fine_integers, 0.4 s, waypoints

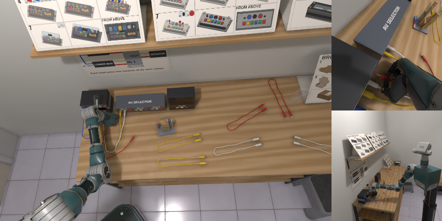R 501 -494 22, 43 17 -89, -59 -69 -42, 1, tips 18 35 106, 19 56 108, 6 45 63, -11 43 56, -22 42 51. Base. Camera -218 -510 1276, 37 -20 -91, -65 -76 -10
50084,-49386,2223,-25792,10188,-4904,98,1785,3457,10597,1859,5617,10756,641,4492,6272,-1051,4319,5597,-2197,4157,5087,0,0,0

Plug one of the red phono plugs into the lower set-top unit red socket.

50900,-50060,2268,-25663,10605,-4796,39,1857,3885,10393,1943,5164,10489,642,4469,6284,-1074,4349,5583,-2119,4073,5175,1,1,1
